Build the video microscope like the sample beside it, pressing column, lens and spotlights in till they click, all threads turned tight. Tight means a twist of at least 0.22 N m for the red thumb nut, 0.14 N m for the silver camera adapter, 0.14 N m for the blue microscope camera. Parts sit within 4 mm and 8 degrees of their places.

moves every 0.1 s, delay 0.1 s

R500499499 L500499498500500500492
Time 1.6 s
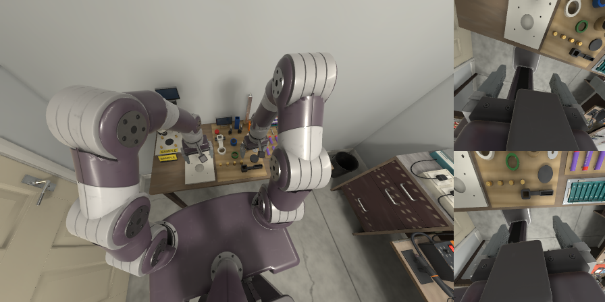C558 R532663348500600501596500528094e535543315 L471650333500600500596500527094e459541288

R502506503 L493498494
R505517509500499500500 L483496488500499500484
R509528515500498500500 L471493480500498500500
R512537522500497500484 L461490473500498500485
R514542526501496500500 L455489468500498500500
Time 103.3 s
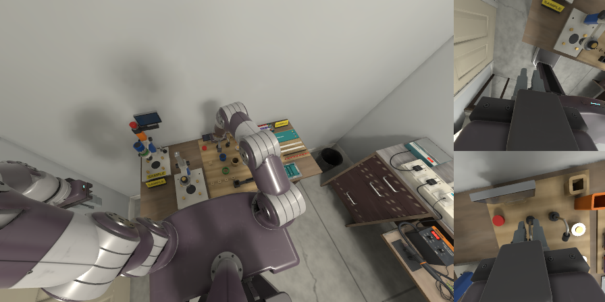C558 R485709398490593536596500528005e507596345 L393632279500600500591500541013e441531255

hold
hold
hold
R500486499
R499472500
R491461502
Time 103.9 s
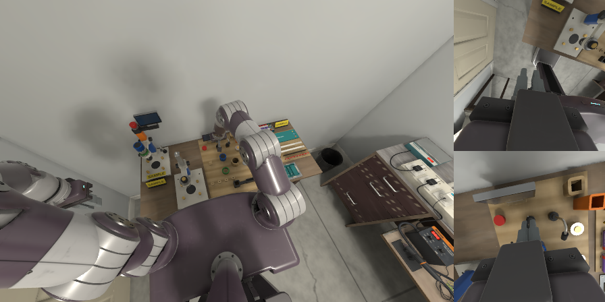C558 R485706398490593536596500528004e507595344 L393632279500600500591500541013e441531254

R482458505
R471459507
R463463508
R457466508
R455468508
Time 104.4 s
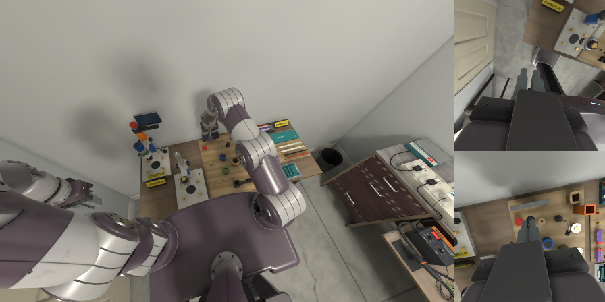C558 R471686402490593536596499528004e502581342 L393632279500600500591500541013e441531254

R454470505
R453472502501500500500
R452473498
R452475493
R453477486
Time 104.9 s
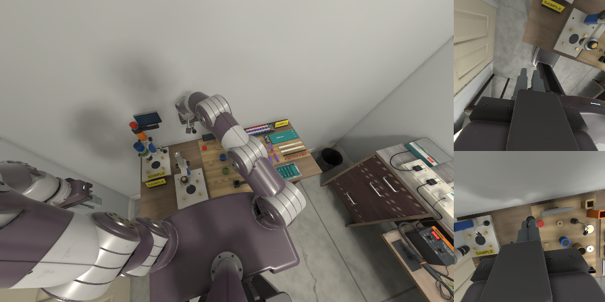C558 R446671403491593536596499528004e492583336 L393632279500600500591500541013e442531254

R455480479
R459484470
R464488462
R471494455
R479499450500500500500
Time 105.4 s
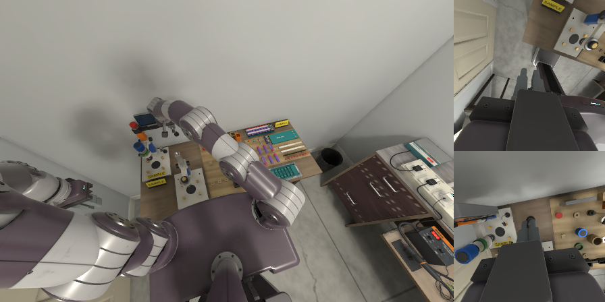C558 R424663388490593536596499528004e481587327 L393632279500600500591500541013e442531254

R488506448
R494511447
R500518447
R504522449
R507528453500500499500
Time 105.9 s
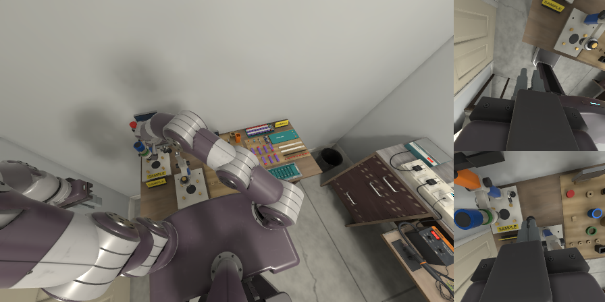C558 R419669361490593537596499528004e476578314 L393632279500600500591500541013e442531255

R508532456
R509538461
R510542467
R509547476
R507548483e486530496 Le499501500
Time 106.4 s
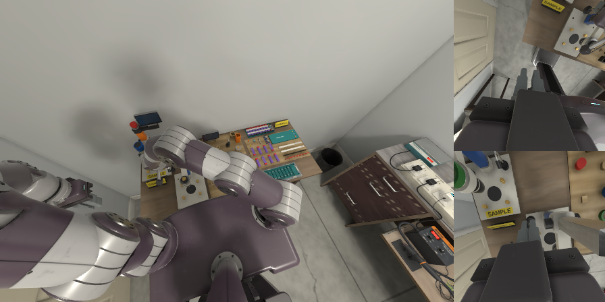C558 R422689341491593537596498528004e471581304 L393632279500600500591500541013e442531255

R504541490
R502531496
R501516499
hold
hold
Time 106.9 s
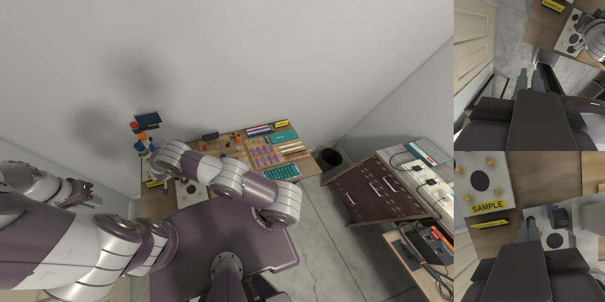C558 R423706337491593536596498528004e466595303 L393632279500600500591500541013e442531255

R502499500
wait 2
R501499499
R501501499
R502503499
R502504499
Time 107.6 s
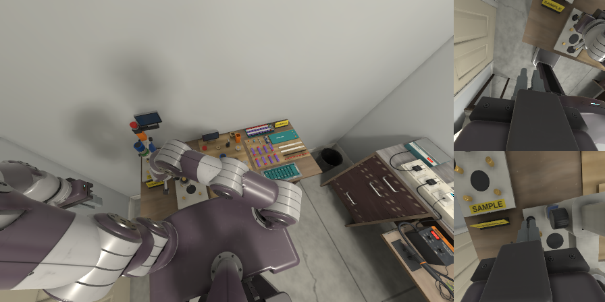C558 R423706337491593536596498528004e466595303 L393632279500600500591500541013e442531255

R501504499
R501505500499500500500
R501505500
R501504500
R501503499
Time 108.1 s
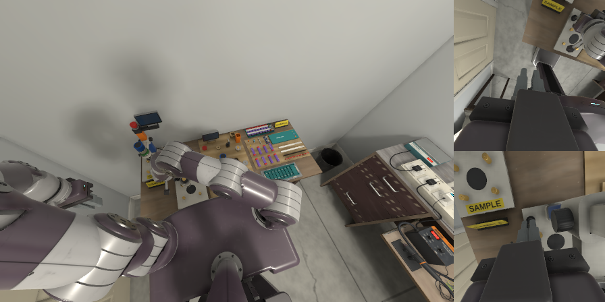C558 R424709337491593535596498528004e466598304 L393632279500600500591500541013e442531255

hold
R501501499
hold
hold
R502504499
R502506499500500501500
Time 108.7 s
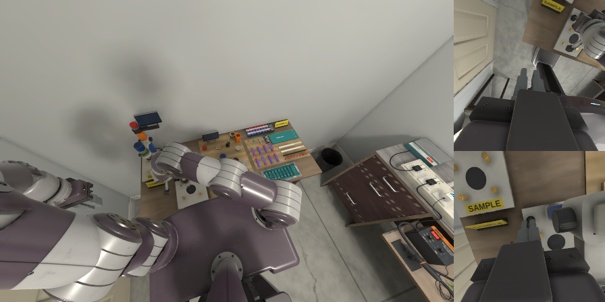C558 R423710337492593536596498528004e465598304 L393632279500600500591500541013e442531255

R502509500
R502511500
R502513500
R503514501
hold
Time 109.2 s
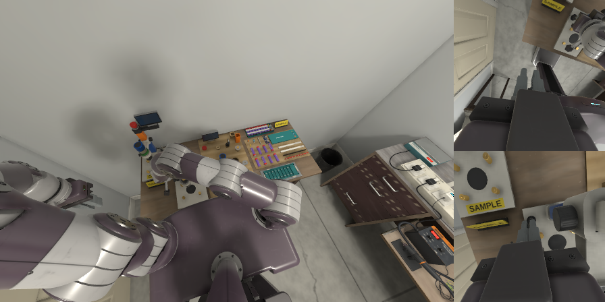C558 R422710338491592537596499528004e464599304 L393632279500600501591500541013e441531256

R502514500
hold
hold
R500510499
R500506499
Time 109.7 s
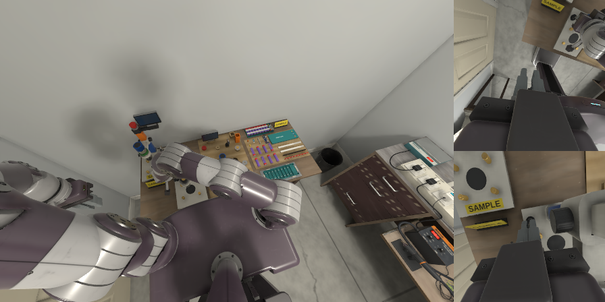C558 R422710338490593537596499528005e464599305 L392632279500600500591500541013e440531256

R500502499
R500498499
hold
R499497498
hold
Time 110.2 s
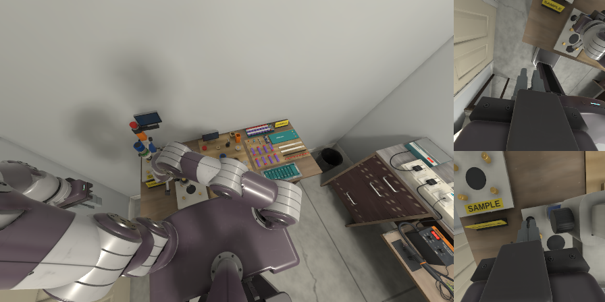C558 R424710337490593536596499528005e465598304 L393632279500600500591500541013e442531255

hold
R501499499500500500500
hold
hold
hold
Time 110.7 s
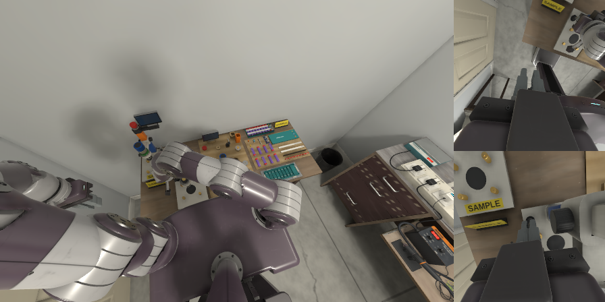C558 R424710338490593536596499529005e465598304 L393632279500600500591500541013e442531255

R501499500500500500500
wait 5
R501499500500500500500
hold
R501499500500500500524
hold
hold
hold
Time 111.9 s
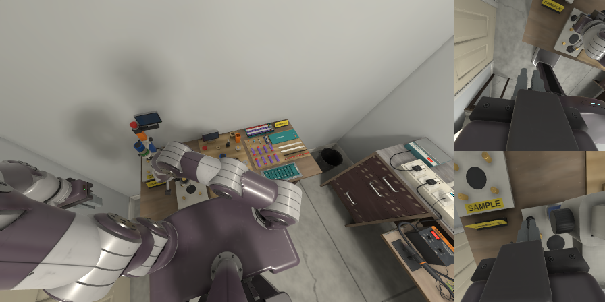C558 R424710338490593536596499529004e466598304 L393632279500600500591500541013e442531255

hold
hold
R502498499
R502487494500502499500
R503473488
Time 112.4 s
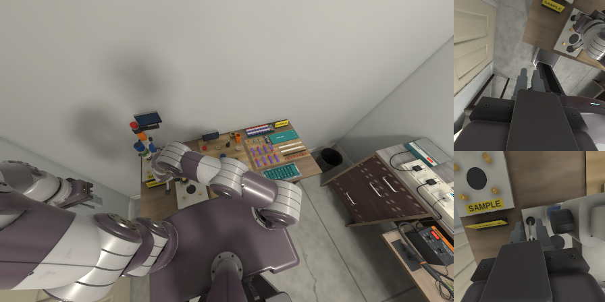C558 R424709337490593536596499529028e466598304 L393632279500600500591500541013e442531255

R506460484
R511453483
R517450483
R524450485
R530452489
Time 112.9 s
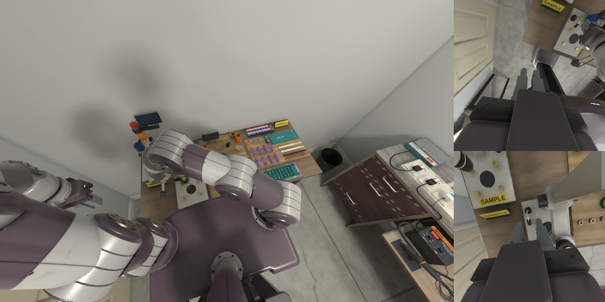C558 R429687330491593536596499528028e470578299 L393632279500600500591500541013e442531255

R535456493
R541461499499501500500
R546465504
R549471510
R550477516500501499507
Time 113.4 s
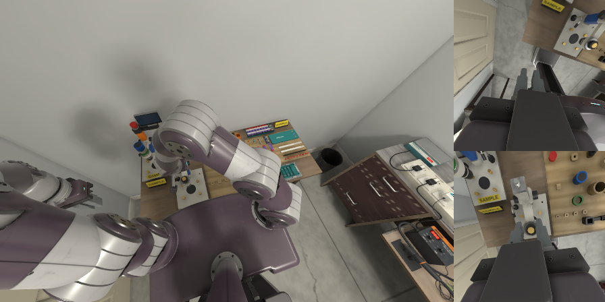C558 R448666329490593536596500527028e486555296 L393632279500600500591500541013e442531255

R550484521
R551489526
R549495530
R547499533
R544504536e522502523
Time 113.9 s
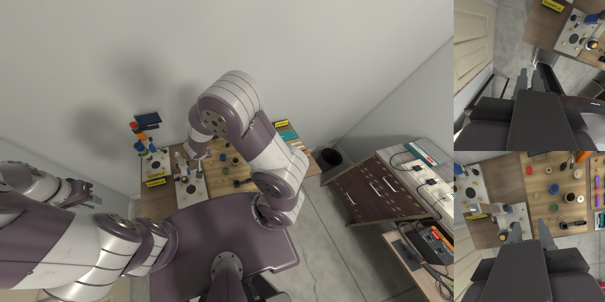C558 R472660342490593536596500527035e504545301 L393632279500600500591500541013e441531255

R541508539e518506526
R538513541
R535516542501501500500
R531519543
R528522543
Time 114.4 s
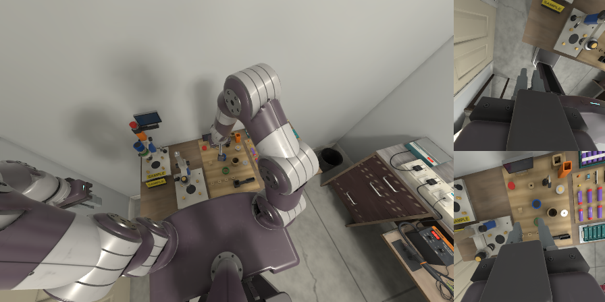C558 R491665364490593536596500526035e514549314 L393632279500600500591500541013e442531255

R524526543
R521529544
R517533543
R513536541
R509539537
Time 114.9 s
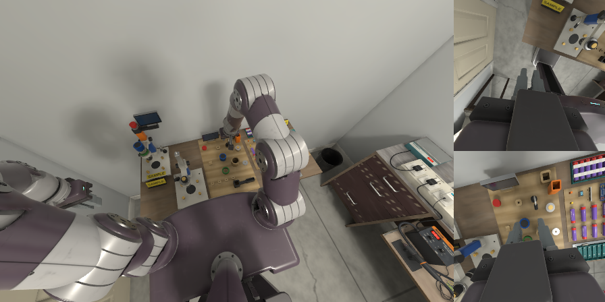C558 R502681386490593536596500526035e519564332 L393632279500600500591500541013e441531254

R505541532
R502536524
R499529516
R499516509
hold
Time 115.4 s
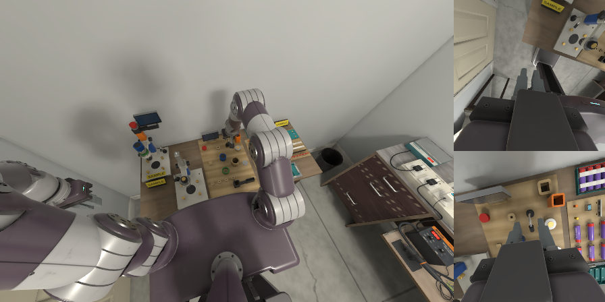C558 R503700399491593536596500526035e519584345 L393632279500600500591500541013e442531254

hold
R501499499500500501500
R501500499
hold
R500501500
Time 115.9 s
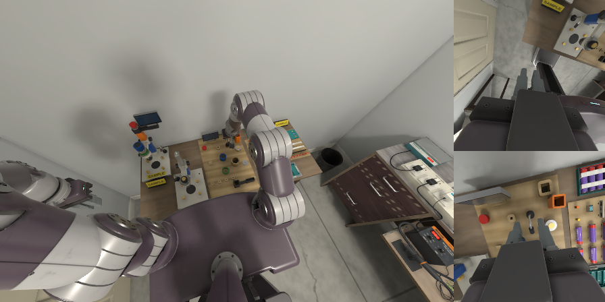C558 R503700400490593536596500526035e519585346 L393632279500600500591500541013e442531254

R499508503
R499517506500498500500
R499521506
R499519507
R499511505
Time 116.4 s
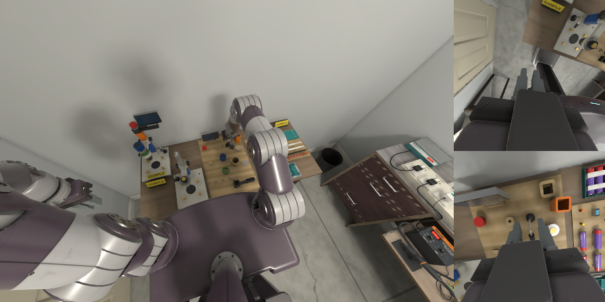C558 R502707402489593536596500528035e518592349 L393632279500600500591500541013e442531254

hold
R500499499
R500499499501500500465
hold
R501499499
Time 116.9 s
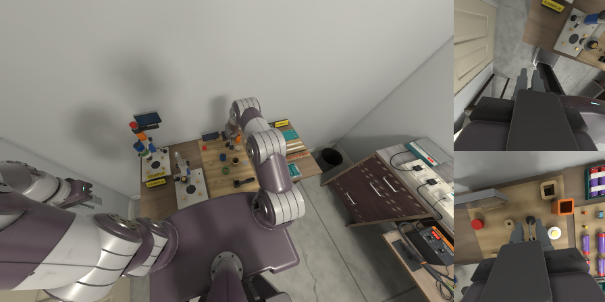C558 R502709403489593536596500528012e518595349 L393632279500600500591500541013e442531254

hold
hold
hold
R501487499
R500476497
R495473491
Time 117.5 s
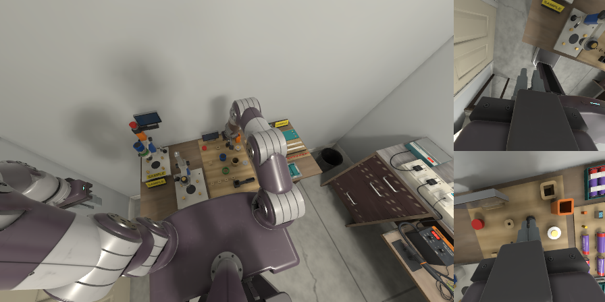C558 R502708403489593536596500528004e518593349 L393632279500600500591500541013e442531254

R487477483
R478483470
R470488461
R466492456
R465496454499500501500
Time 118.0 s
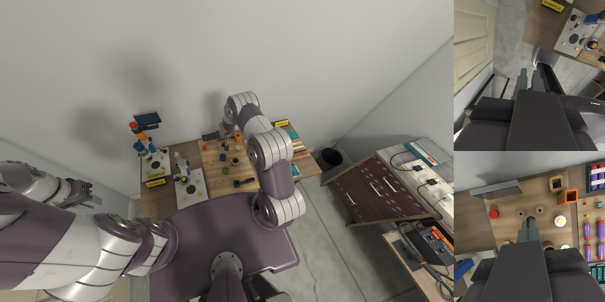C558 R493697392490592537596500528004e513583340 L393632279500600500591500541013e441531254

R465499454
R465501455
R465502455
R465504455e476501473
R465505456e474503475
